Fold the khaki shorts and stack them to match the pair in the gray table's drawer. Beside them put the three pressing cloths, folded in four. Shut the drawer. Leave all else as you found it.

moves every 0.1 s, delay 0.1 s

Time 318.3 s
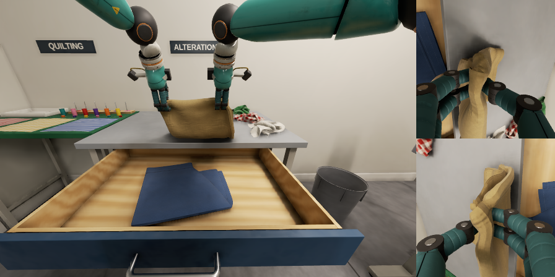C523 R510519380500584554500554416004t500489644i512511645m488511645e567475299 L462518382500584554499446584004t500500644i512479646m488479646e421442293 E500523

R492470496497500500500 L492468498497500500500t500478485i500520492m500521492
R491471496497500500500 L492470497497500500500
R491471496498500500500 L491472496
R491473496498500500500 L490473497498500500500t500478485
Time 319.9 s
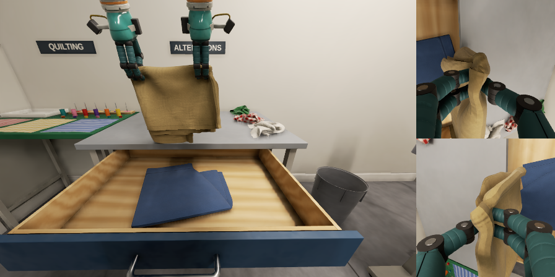C523 R496497369500590544501544410004t500490644i512511645m488511645e553461299 L447496372500590544499456590004t500500643i512479646m488479646e409431283 E500523

hold
hold
hold
L500500500
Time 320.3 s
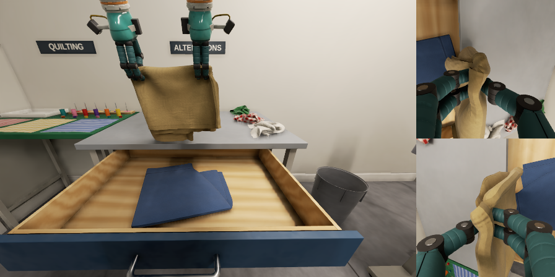C523 R495497369500590544501544410004t500490644i512511645m488511645e553461299 L447496372500590544499456590004t500500643i512479646m488479646e409431283 E500523

hold
hold
hold
hold
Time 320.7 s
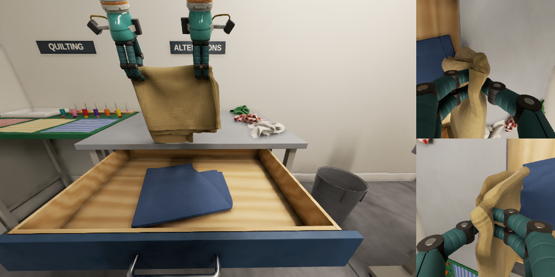C523 R495497369500590544501544410004t500490644i512511645m488511645e553462299 L447496372500590544499456590004t500500643i512479646m488479646e409431283 E500523

hold
hold
hold
hold
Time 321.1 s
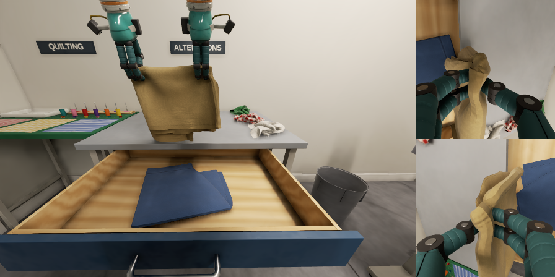C523 R495497369500590544501544410004t500490644i512511645m488511645e553462299 L447496372500590544499456590004t500500643i512479646m488479646e409431283 E500523

hold
hold
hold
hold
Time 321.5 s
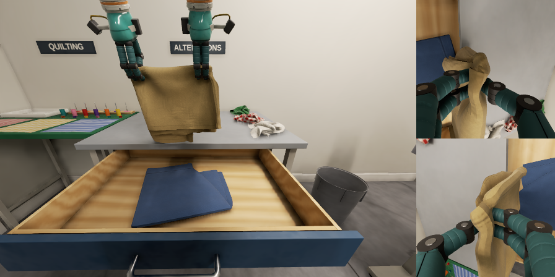C523 R495497369500590544501544410004t500490644i512511645m488511645e553461299 L447496372500590544499456590004t500500643i512479646m488479646e409431283 E500523

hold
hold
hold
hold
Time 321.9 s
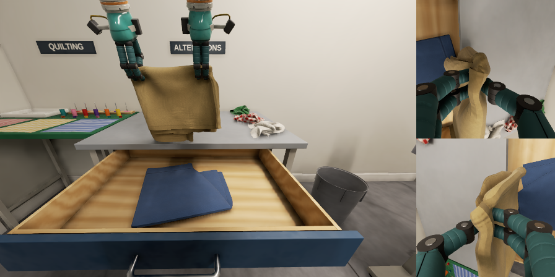C523 R495497369500590544501544410004t500490644i512511645m488511645e553461299 L447496372500590544499456590004t500500643i512479646m488479646e409431283 E500523

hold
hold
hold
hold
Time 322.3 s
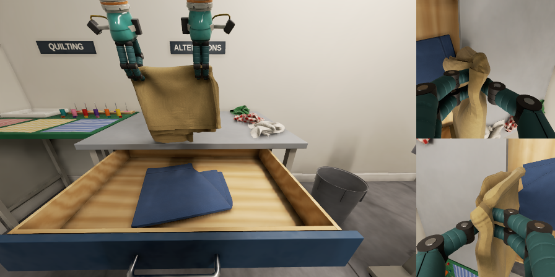C523 R496497369500590544501544410004t500490644i512511645m488511645e553461299 L447496372500590544499456590004t500500643i512479646m488479646e409431283 E500523

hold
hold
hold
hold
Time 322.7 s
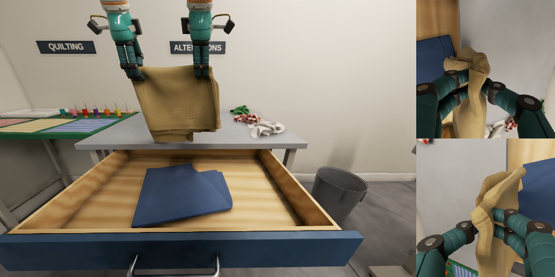C523 R496497369500590544501544410004t500490644i512511645m488511645e553461299 L447496372500590544499456590004t500500643i512479646m488479646e409431283 E500523

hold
R496500491 L496500490
R493501482 L493501481
R492502479 L491502479
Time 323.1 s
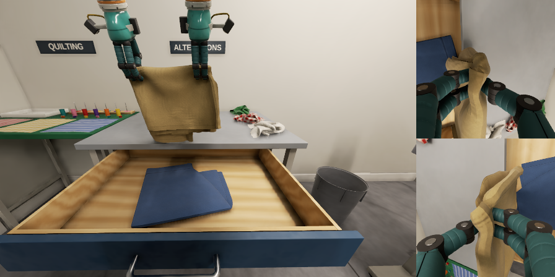C523 R494498366500590544501544410004t500490644i512511645m488511645e554462299 L446496368499590544499456590004t500500643i512479646m488479646e405430280 E500523

R492505482 L492505481
R493511489 L494511487
R494517495 L495517493499500500500
R495521499499500501500 L495521498
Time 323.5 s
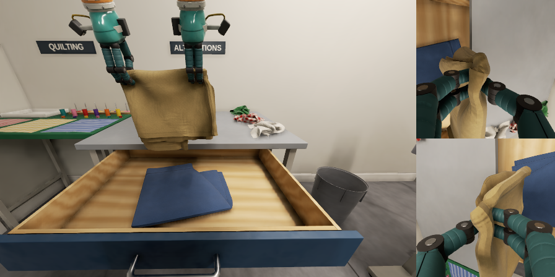C523 R491502360500590544501544410004t500490644i512511645m488511645e555465299 L443501363499590544499456590004t500500643i512479646m488479646e401430277 E500523

R496522502 L496522501
R498522506 L497522503
R498522508 L498522505
R498522509 L498523507e506508508
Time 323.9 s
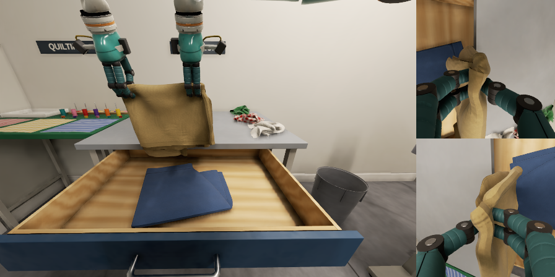C523 R490512362499590543501543410004t500490644i512511645m488511645e553471299 L441511364499590544499456590004t500500643i512479646m488479646e401435280 E500523

R499521509 L498521508
R500513506 L499512504
R500503502 L500503501
hold
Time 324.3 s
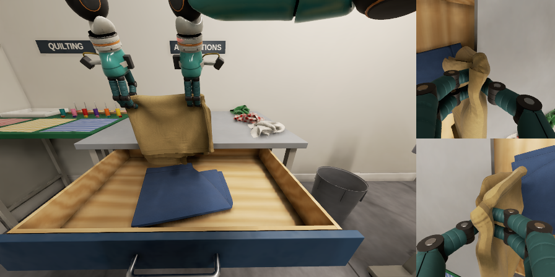C523 R489518365499590543501543410004t500490644i512511645m488511645e552473299 L441516366499590544499456590004t500500643i512479646m488479646e402437282 E500523

hold
hold
hold
hold
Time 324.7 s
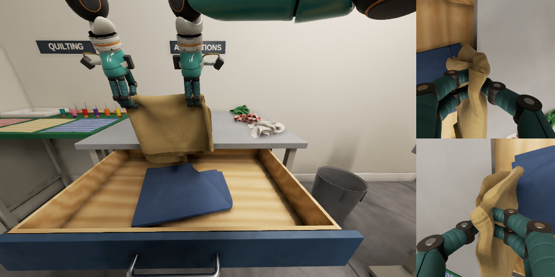C523 R489518365499590543501543410004t500490644i512511645m488511645e552473299 L441516366499590544499456590004t500500643i512479646m488479646e402437282 E500523

hold
hold
hold
hold
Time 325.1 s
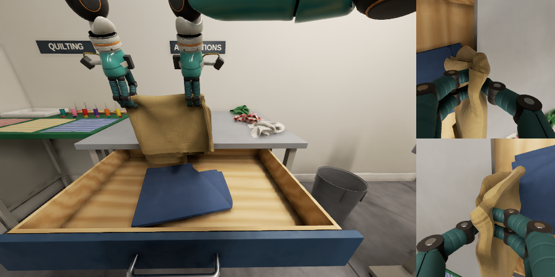C523 R489518365499590543501543410004t500490644i512511645m488511645e552473299 L441516366500590544499456590004t500500643i512479646m488479646e402437282 E500523

hold
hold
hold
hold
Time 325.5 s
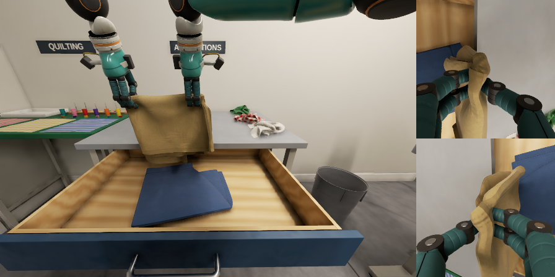C523 R489518365499590543501543410004t500490644i512511645m488511645e552473299 L441516366500590544499456590004t500500643i512479646m488479646e402437282 E500523

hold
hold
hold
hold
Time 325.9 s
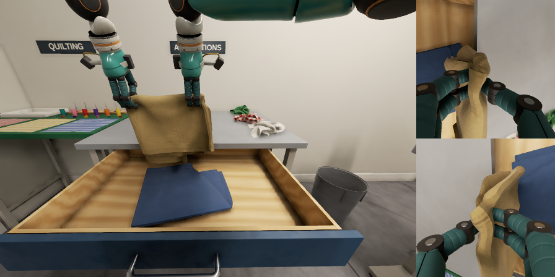C523 R489518365499590543501543410004t500490644i512511645m488511645e552473299 L441516366500590544499456590004t500500643i512479646m488479646e402437282 E500523

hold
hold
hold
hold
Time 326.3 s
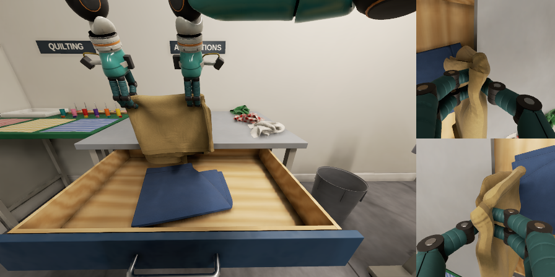C523 R489518365499590543501543410004t500490644i512511645m488511645e552473299 L441516366500590544499456590004t500500643i512479646m488479646e402437282 E500523

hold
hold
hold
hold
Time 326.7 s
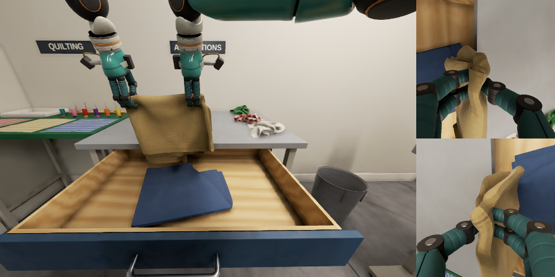C523 R489518365499590543501543410004t500490644i512511645m488511645e552473299 L441516366500590544499456590004t500500643i512479646m488479646e402437282 E500523

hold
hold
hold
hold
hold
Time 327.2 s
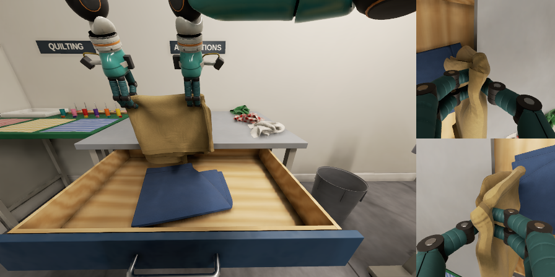C523 R489518365499590543501543410004t500490644i512511645m488511645e552473299 L441516366500590544499456590004t500500643i512479646m488479646e402437282 E500523

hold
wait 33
R501503509501498500500 L501503507501498500500
R501507517502495500500 L502507513502496500500
R502511519502495499500 L502511514502495500500
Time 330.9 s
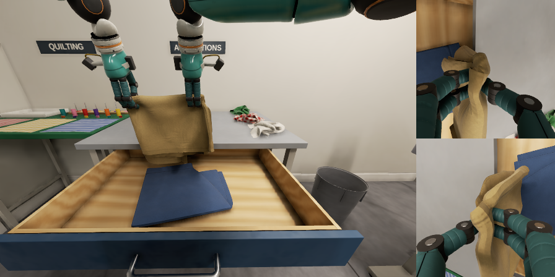C523 R489519369498590545504545411004t500490644i512511645m488511645e551474299 L441518369498589545496455589004t500500643i512479646m488479646e404438284 E500523

R502511516502496500500 L502512512502495500500
R502512512502496500500 L502513509502496500500
R503514508502497500500 L502514505
R503516504502498500500 L503516502501498500500
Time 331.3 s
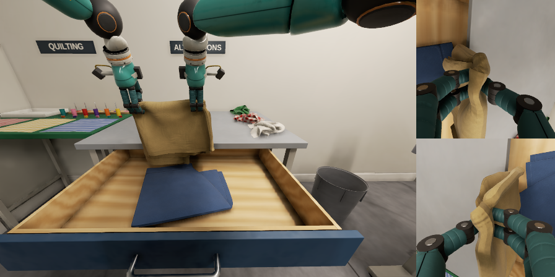C523 R490525374495588547509547412004t500490644i512511645m488511645e549476298 L442524373496588547491453588004t500500643i512479646m488479646e408442287 E500523

R503517502 L503517500502498501500
R504517500501499500500 L504517497
R504518499501498500500e509508501 L504517495500498500500
R504517498500497500500 L504517494e506503504
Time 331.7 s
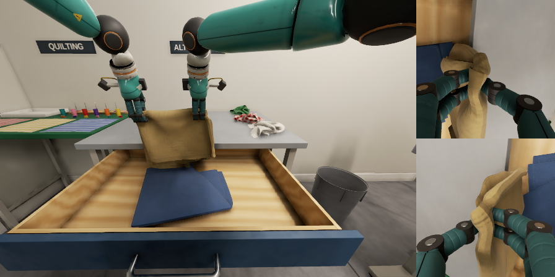C523 R492532375494588548511548413004t500490644i512511645m488511645e552480298 L444531372494588548489452587004t500500643i512479646m488479646e410445289 E500523

R504516498 L505516494500498500500
R502508499 L504507497
L500504498
hold
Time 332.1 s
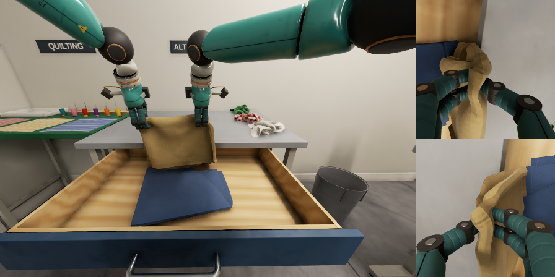C523 R493537374494588547512548413004t500490644i512511645m488511645e553482298 L445535371493588548487452587004t500500643i512479646m488479646e412445290 E500523

hold
R500500500500499500500
hold
hold
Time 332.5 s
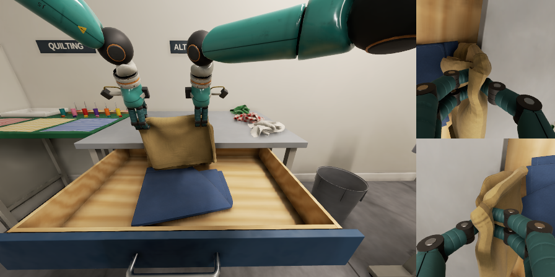C523 R493537374493588547513548413004t500490644i512511645m488511645e553482298 L445535371493588548487452587004t500500643i512479646m488479646e412445290 E500523

hold
hold
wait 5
R503510495500499500500 L503510494500499500500
R505520490500498500500 L506521486500498500500
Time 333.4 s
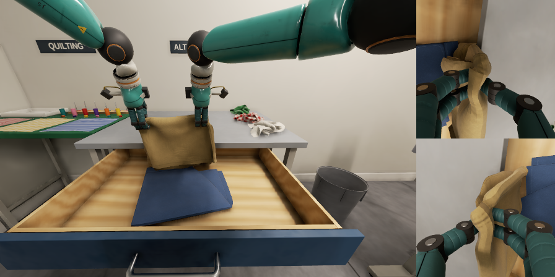C523 R493538374493588547514548413004t500490644i512511645m488511645e555483298 L445537370493588548487452587004t500500643i512479646m488479646e412445290 E500523

R508524481500497500500 L509525476500497500500
R509521473501497500500 L511521468500497500500
R510523467500497500500 L511522462500497500500
R510525465499497500500 L510525460500497500500e499506501
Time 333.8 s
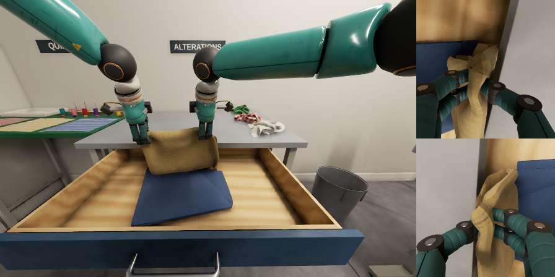C523 R497548363491588547517548414004t500490644i512511645m488511645e566490297 L449547357490587547483452586004t500500643i512479646m488479646e412448291 E500523

R509526466499498500500 L510526462499497499500e502509503
R508526469499498500500 L510526465
R508526470 L508527467498498500500
R507525472498499500500 L508525470
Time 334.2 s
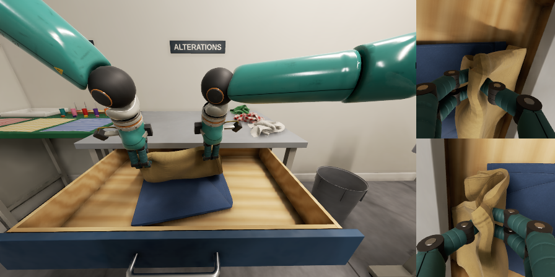C523 R500560348489588546520547414004t500490644i512511645m488511645e575497293 L453559341489588546480453586003t500500643i512479646m488479646e412453292 E500523

R507526473 L508525472498500499500e504517504
R507526474497499499500 L507526474497500499500
R506525476497500499500 L505525476
R505523479498500499500 L506524478498500499500
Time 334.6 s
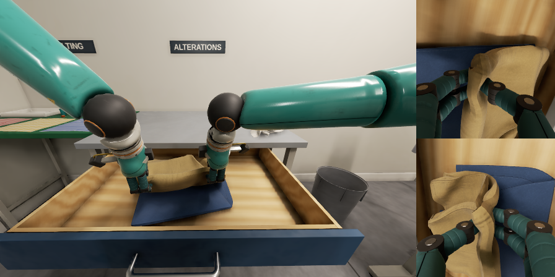C523 R503571337490590543521544413004t500490644i512511645m488511645e579504289 L456570329490590543479456587003t500499643i512479646m488479646e413461294 E500523

R505521481498500499500 L504521482498500499500
R504517485498500500500 L503517486498501500500e505512502
R503514488498501500500 L503514489498501500500e506509502
R502512491 L502512491e503509501
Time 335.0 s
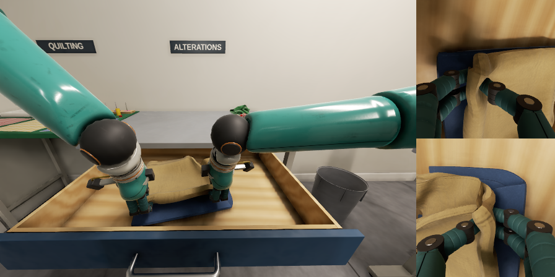C523 R505579330490591540520542411004t500490643i512511645m488511645e581508286 L458578323491591541480458588003t500499643i512479646m488479647e415468295 E500523

R501509494 L501509494
R501506497m500482492 L501506496
R501504498
hold
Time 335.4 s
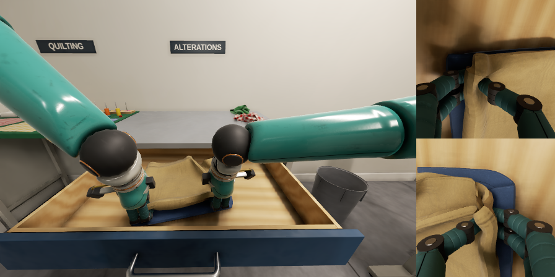C523 R506582328491591540520541411004t500490643i512511646m488511645e581510286 L458580321491591541480458588004t500499643i512478646m488479647e415470295 E500523

hold
R500500500
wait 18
R501499498498500499500 L500501498497500499500
R502497496496500499500 L501499496496500499500
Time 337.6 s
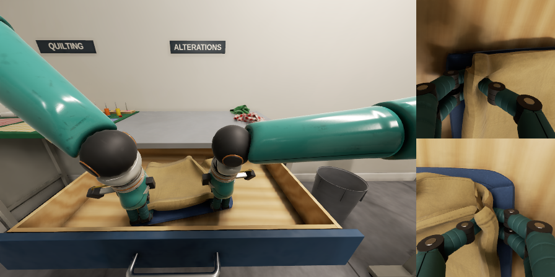C523 R506582328491591540520541411004t500490643i512511646m488511645e581509286 L459580321491591541480458589004t500499643i512478646m488479647e415469295 E500523

R502497495496500499500 L501499495495501499500
R502499494496501499500 L501500496496501499500
R502500495 L501501497
R501501497 L500501498498500500500
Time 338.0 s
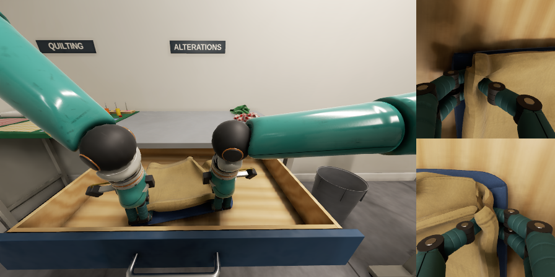C523 R507581326493593535520536409004t500490643i512511646m488511645e581508286 L459580320492593536480463591003t500499643i512478646m488479647e415468295 E500523

L500501499
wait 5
Rt500518490i500484493m500484493 L500501500500500500500t500483489i500519493m500520493
Rt500505496i500496497m500496497 Lt500500497i500510496m500510496
Rt500489501i500510500m500510500 Lt500521502i500499499m500500499
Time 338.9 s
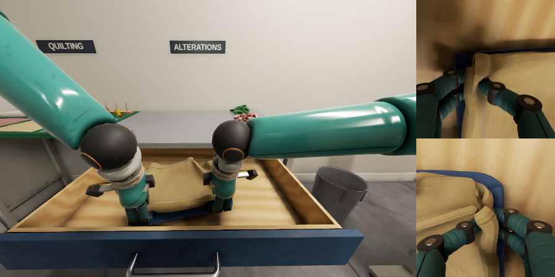C523 R507581325493593535520536409004t500490643i512511646m488511645e581509286 L459580319492593535480464591004t500499643i512478646m488478647e415468295 E500523

Rt500483502i500515501m500515501 Lt500527503i500495500m500495500
Rt500482503i500516501m500515502 Lt500527503i500493501m500493501
Rt500487502i500509501m500509501
Rt500496500i500503500m500503500 L500500500t500505500i500498500m500498500
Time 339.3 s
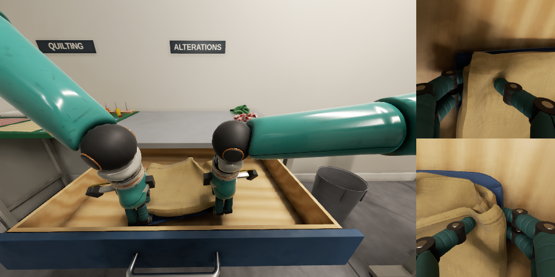C523 R507581325493594535520535409035t500474645i512525646m488525646e581509286 L459580319492593535480465591035t500526645i512475646m488475647e415468295 E500523

Rt500501500 Lt500499500
R500498499t500497500i500504500m500504500 L500498500t500498500i500499500m500499500
R501494497 L500494499
R501491495 L500490498
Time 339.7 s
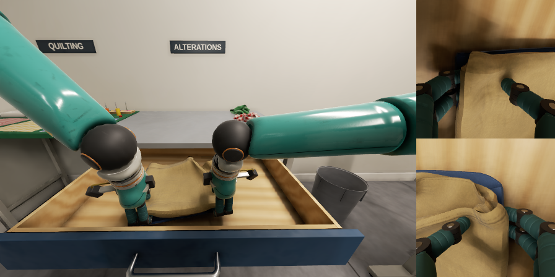C523 R507580325493594535520535409041t500470645i512528647m488528646e582508286 L459579319492593535480464591038t500528645i512473646m488473647e415467294 E500523

R501490495 L500489498e499489499
R501488495 L500487498t500501500i500499500m500499500e499487499
R501483495 L501483497e498486499
R502480494 L501481496e496485498
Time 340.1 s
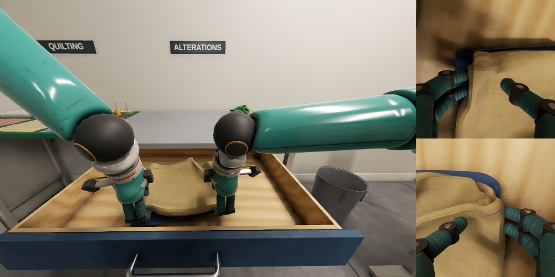C523 R507575323493593535520536409045t500468645i512530647m488530646e584506287 L459574318492593535480464591039t500528645i512473646m488472647e414462294 E500523

R502477494 L500478497e494482496
R504473493 L498473495e492478494
R507468490 L495469491e490474492
R510464488 L492464488e486471488
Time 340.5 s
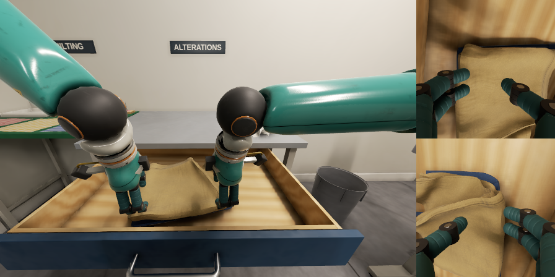C523 R509564320492593535520536409045t500468645i512530647m488530646e587500288 L459563316492593535480464591040t500529645i512472646m488472647e410453291 E500523

R512461488 L491461488e482469484
R509469490 L494470490e487476487
R504486495 L498486495
L499498499
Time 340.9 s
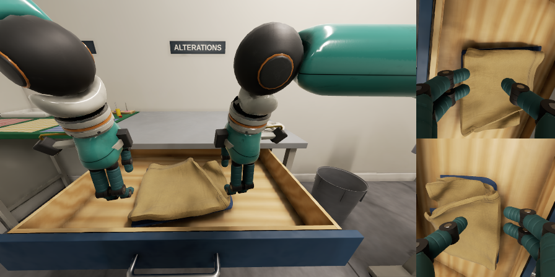C523 R513550315492593535520536409045t500468645i512530647m488530646e592494289 L455549312493593535480464591040t500529645i512472646m488472647e405444286 E500523

hold
hold
R486505516503503504500t500501500i500499500m500499500
R471509532507507508500t500507499i500495499m500495499
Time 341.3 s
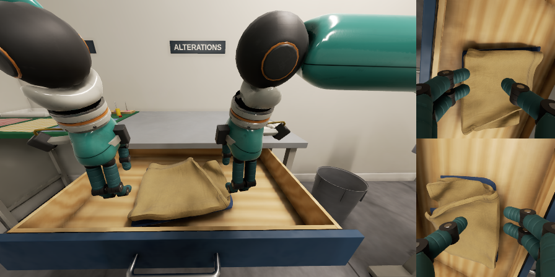C523 R512550316492593535519536409045t500468645i512530647m488530646e590495289 L455549312492593535480464591040t500529645i512472646m488472647e405443286 E500523

R466511538509508509500t500503500i500497500m500497500
R466511538509508509500t500508500i500492500m500492500
R466510538509508510500t500511501i500489501m500489501
R466510538509508510500t500511500i500489500m500489500
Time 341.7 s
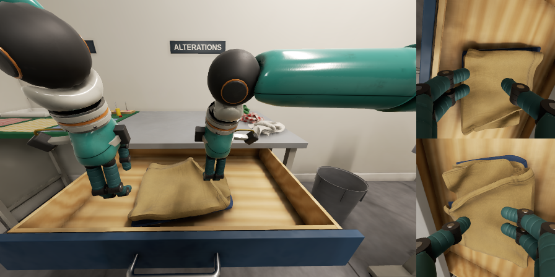C523 R498555333485587547503548412034t500474645i512525646m488525646e578501290 L455549312492593535480464591040t500529645i512472646m488472647e405443286 E500523

R466511538509507509500t500512500i500488500m500488500
R467513537508506508500t500507497i500494498m500494498
R471515535506505506500t500503500i500497500m500497500
R475517534t500502499i500498499m500498499
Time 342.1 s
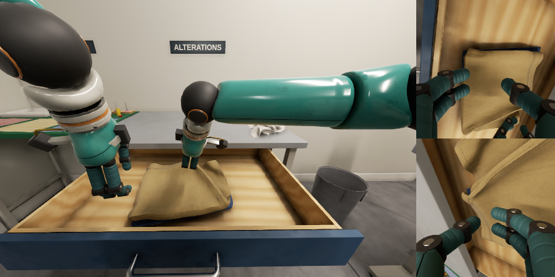C523 R483560349480579558488557419009t500487644i512513646m488513646e563506290 L455549312492593535480464591040t500529645i512472646m488472647e405443286 E500523

R477519532t500509497i500493498m500493498
R479521531t500500501i500499500m500499500
R481520528t500505498i500496499m500496499
R483519525t500497503i500500502m500501502
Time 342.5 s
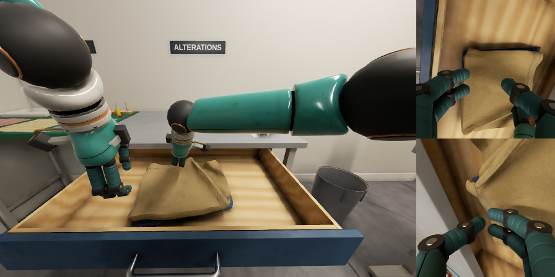C523 R474568363480578560486558420002t500491644i512510645m488510645e544505289 L455549312492593535480464591040t500529645i512472646m488472647e405443286 E500523

R489517519t500504499i500497500m500498500
R496517512t500498502i500501501m500501501
R501515507t500498501
R504514504
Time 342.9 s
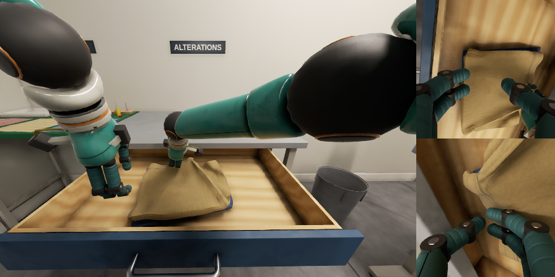C523 R470576370480577560486558420001t500491645i512509646m488509646e529504284 L455549312492593535480464591040t500529645i512472646m488472647e405443286 E500523

R510511503
R515507502
R519505503
R519504502
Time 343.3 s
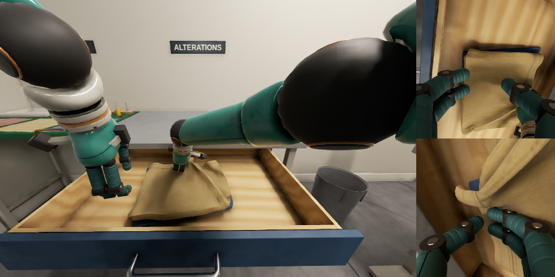C523 R474580371480577560486559420004t500489646i512510646m488510646e534507285 L455549312492593535480464591040t500529645i512472646m488472647e405443286 E500523

R519503501i500501501
R518502501
R517502501
R517502501
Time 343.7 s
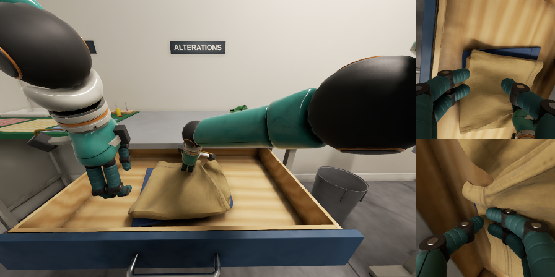C523 R482580372480577560486559420003t500489646i512508646m488510646e543509287 L455549312492593535480464591040t500529645i512472646m488472647e405443286 E500523

R517503501i500504502
R518503500
R519503500i500505502
R519504500
